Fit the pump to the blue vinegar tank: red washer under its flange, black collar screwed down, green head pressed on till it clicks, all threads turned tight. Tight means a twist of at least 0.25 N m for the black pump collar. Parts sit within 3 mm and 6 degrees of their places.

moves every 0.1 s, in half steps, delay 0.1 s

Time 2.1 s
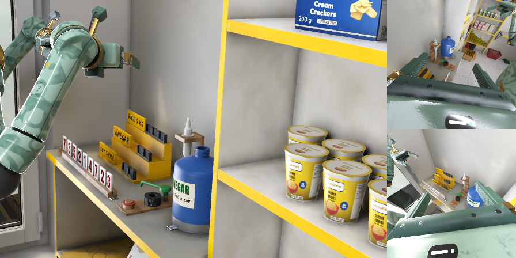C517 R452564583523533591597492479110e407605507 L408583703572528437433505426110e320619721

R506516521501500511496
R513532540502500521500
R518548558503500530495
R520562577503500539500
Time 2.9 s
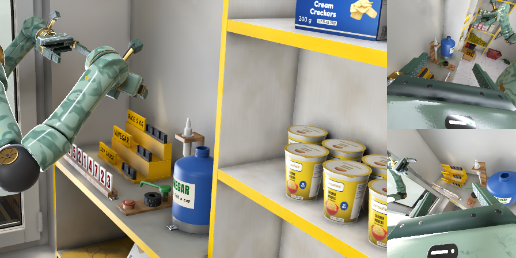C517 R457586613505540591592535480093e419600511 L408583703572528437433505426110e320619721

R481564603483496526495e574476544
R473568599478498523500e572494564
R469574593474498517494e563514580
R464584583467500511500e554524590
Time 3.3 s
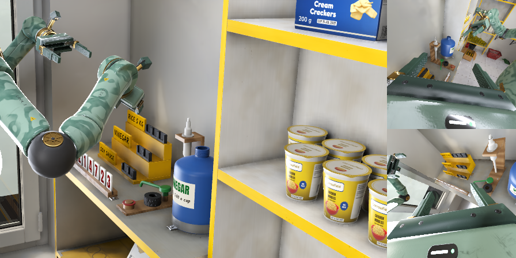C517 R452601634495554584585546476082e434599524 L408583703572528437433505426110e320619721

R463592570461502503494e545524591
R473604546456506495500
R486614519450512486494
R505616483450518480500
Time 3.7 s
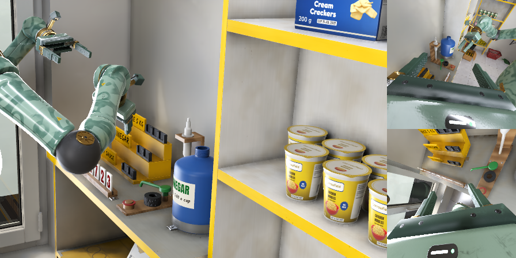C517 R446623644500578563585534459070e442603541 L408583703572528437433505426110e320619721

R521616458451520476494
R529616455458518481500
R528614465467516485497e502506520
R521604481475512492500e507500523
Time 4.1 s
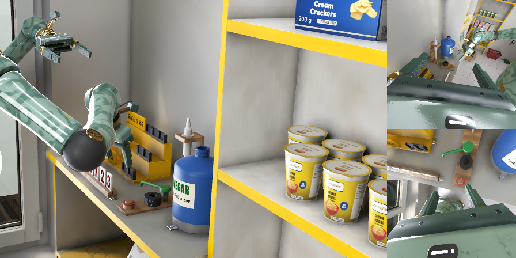C517 R452649636518592535581506441061e443604545 L408583703572528437433505426110e320619721

R514588494482508497500e510500528
R508562500489506501500e506506523
R506536502e500508515
R502514501
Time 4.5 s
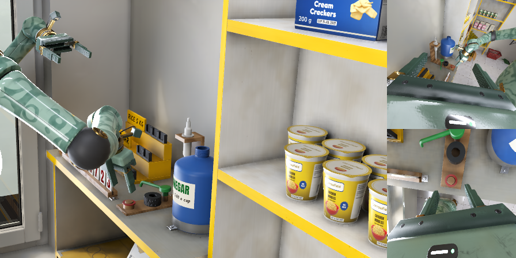C517 R454663636520595525578500437061e444605550 L408583703572528437433505426110e320619722

R498504499500500500500
R498500499
hold
hold
hold
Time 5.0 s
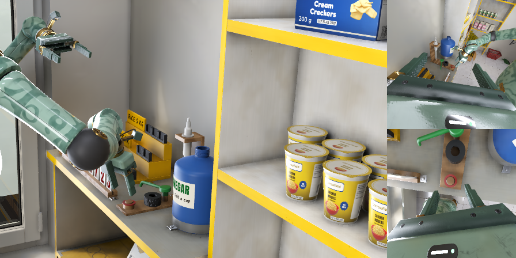C517 R454664636520595525578500437061e444605550 L408583703572528437433505426110e320619722

hold
R500498500
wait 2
R498498499
hold
R501502503500500500496
R505508506
R507520511500500500493
R511532518
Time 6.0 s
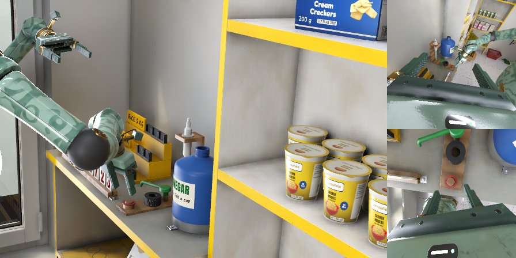C517 R455665637520595525578500437050e443606551 L408583703572528437433505426110e320619721

R515538519e499510525
R510540514
R505532506
R499522502
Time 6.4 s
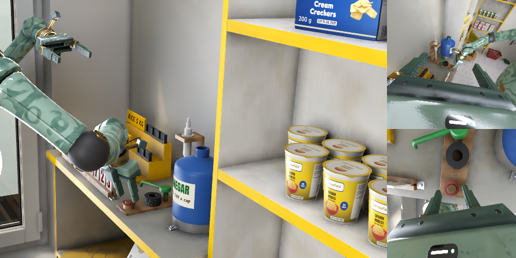C517 R457673641520595525578500437050e442609556 L408583703572528437433505426110e320619721

R500512500500500500497
R500504500500500500497
hold
R500498500500500500487
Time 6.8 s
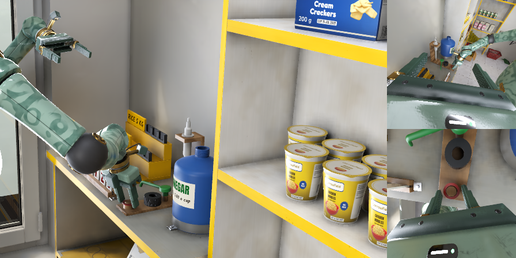C517 R458676641520595525578500437047e442609556 L408583703572528437433505426110e320619721

hold
hold
hold
R498486499501500498496
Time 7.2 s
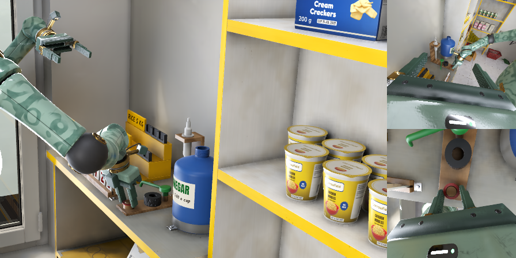C517 R458676641520595525578500437037e442609556 L408583703572528437433505426110e320619721

R498470499
R500448500500502500500e522464496
R500424500e532450497
R502400501499504502500e532446497
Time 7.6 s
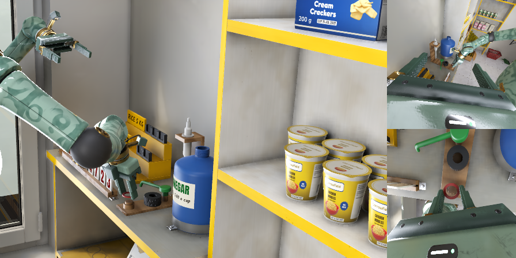C517 R458665641521594526577500437037e446603555 L408583703572528437433505426110e320619721

R503386499499506502500
R508378496500508500500
R518378489500508500500
R538386480499510502500
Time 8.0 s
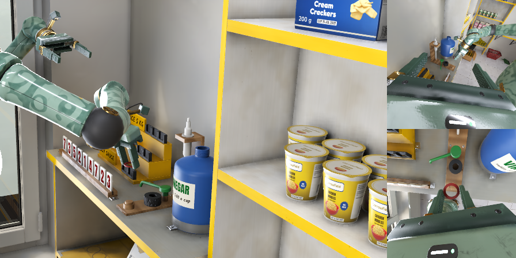C517 R460640640523594525574500433037e452591554 L408583703572528437433505426110e320619721

R555398471499510502500
R576420459500512500500
R591442449498514499500
R601464445498516499500
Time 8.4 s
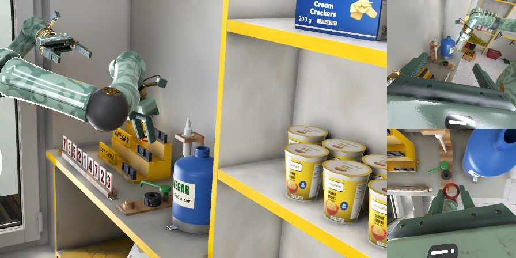C517 R475622631524595522568500426037e454580548 L408583703572528437433505426110e320619721

R603480444500514500500
R596492448501512498500
R579498455501510498500
R556500469501508498500
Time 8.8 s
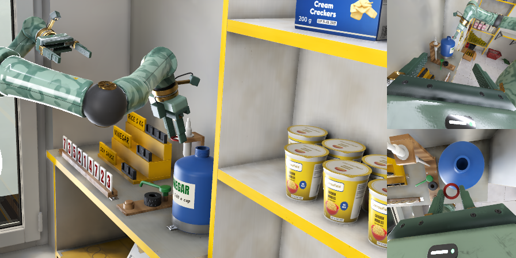C517 R495620621525595520561500420037e453577544 L408583703572528437433505426110e320619721

R533500481
R515500492
R503500497498502499500
hold
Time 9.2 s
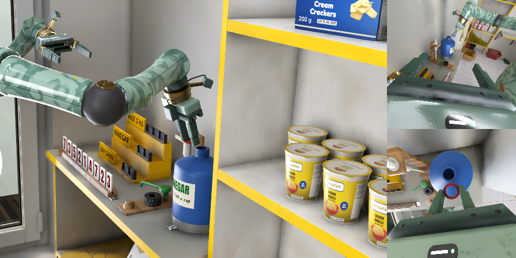C517 R500620618526595519559500419037e453577543 L408583703572528437433505426110e320619721

R497498501500500500500
R499498502
R506500506
R515502511
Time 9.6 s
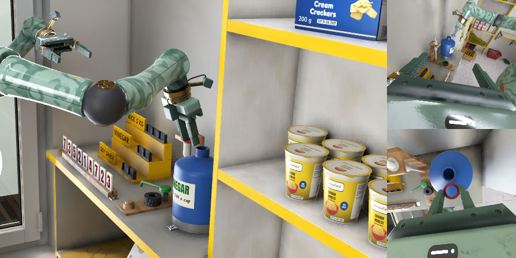C517 R500620619526595519559500419037e453577544 L408583703572528437433505426110e320619721

R529506522
R535508528
R528514523
R519518514
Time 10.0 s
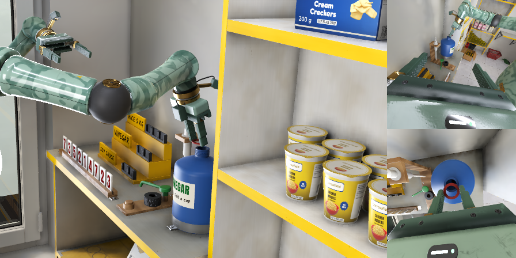C517 R507622624526595519559500419037e455578552 L408583703572528437433505426110e320619721

R507518504
R503514499
hold
R498502499500500500513
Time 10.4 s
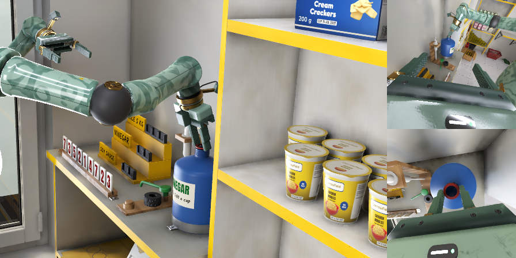C517 R508625624527595519559500419037e455580553 L408583703572528437433505426110e320619721

hold
hold
hold
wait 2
R498486499
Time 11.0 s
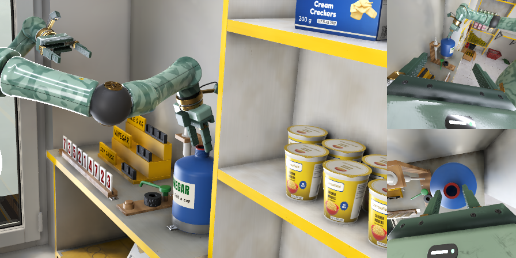C517 R508625624526595519559500419050e455580553 L408583703572528437433505426110e320619721

R494472498
R489454503
R483446516501496498497
R474458542503492499497
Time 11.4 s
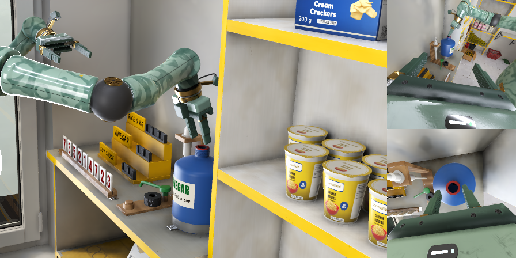C517 R506617626527594520560500420049e456576552 L408583703572528437433505426110e320619721

R468480570503488499500
R464498596503484497500
R460506609504482495500
R462506603504484495500
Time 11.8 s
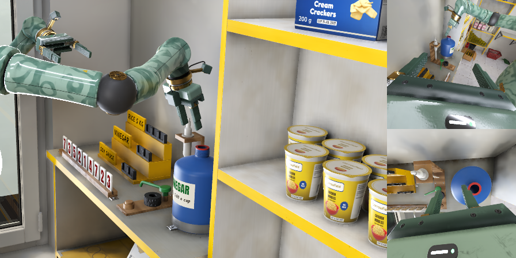C517 R498615644526593524568500427047e457576565 L408583703572528437433505426110e320619721

R467506586503486497497
R477504560503490499500
R487502536503494499500
R493500517
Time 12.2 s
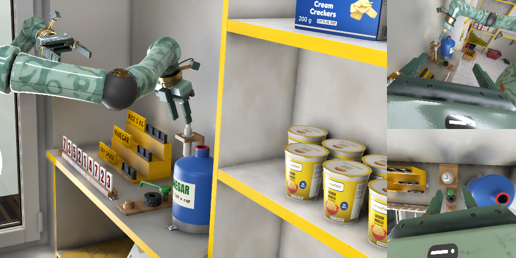C517 R493616658526592528573500432044e456577575 L408583703572528437433505426110e320619722

hold
hold
hold
R505504504
R511510512500500500495
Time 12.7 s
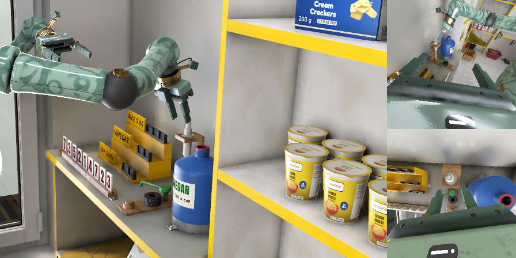C517 R493616659526592528574500432044e456577576 L408583703572528437433505426110e320619722

R521520521
R527528529
R522536524
R512538514
